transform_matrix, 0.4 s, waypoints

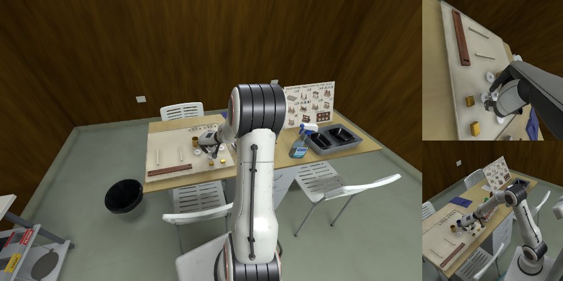R 634 -142 56, 13 -21 -97, 84 54 0, 14, tips 22 41 176, 23 91 178, 8 61 105, -14 57 94, -30 55 85. Base. Head -24 43. Camera 17 122 794, 66 -29 -69, -40 -91 0
matrix: -0.527 0.840 0.131 0.634 0.814 0.543 -0.209 -0.142 -0.246 -0.004 -0.969 0.056; gripper: 0.014; thumb: 0.022 0.041 0.176; index: 0.023 0.091 0.178; middle: 0.008 0.061 0.105; ring: -0.014 0.057 0.094; little: -0.030 0.055 0.085
base: 0.000 0.000 0.000
head: -0.417 0.759

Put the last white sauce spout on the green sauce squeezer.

matrix: -0.526 0.840 0.134 0.633 0.813 0.542 -0.210 -0.143 -0.249 -0.001 -0.968 0.042; gripper: 0.005; thumb: 0.022 0.047 0.176; index: 0.024 0.084 0.178; middle: 0.008 0.062 0.105; ring: -0.014 0.057 0.093; little: -0.030 0.056 0.084
head: -0.418 0.759
